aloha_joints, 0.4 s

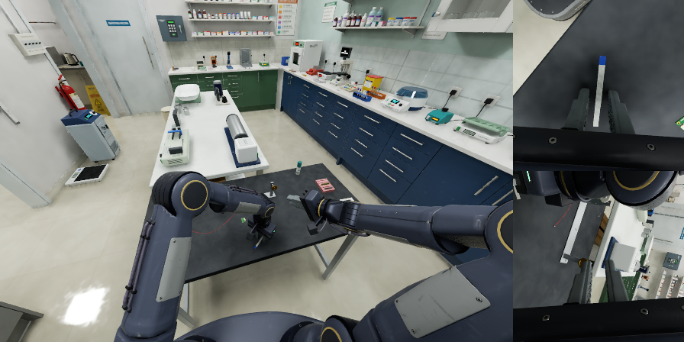R joints 11 7 -4 129 92 31 -62, 468 -182 1042, 71 54 -46, 23 44 87, 16. L joints -29 61 6 88 -32 47 17, 445 -67 835, 0 0 -100, 64 77 0, 22. Torso joints 516. Base. Camera 58 -9 1540, 77 -7 -64, -9 -100 0
[-0.501, 1.057, 0.112, 1.542, -0.554, 0.819, 0.304, 0.20, 0.198, 0.128, -0.065, 2.258, 1.597, 0.549, -1.083, 0.14, 0.516, 0.000, 0.000, 0.000]

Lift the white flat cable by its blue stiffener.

[-0.496, 1.065, 0.116, 1.533, -0.549, 0.829, 0.298, 0.00, 0.198, 0.128, -0.065, 2.258, 1.597, 0.550, -1.082, 0.14, 0.516, 0.000, 0.000, 0.000]
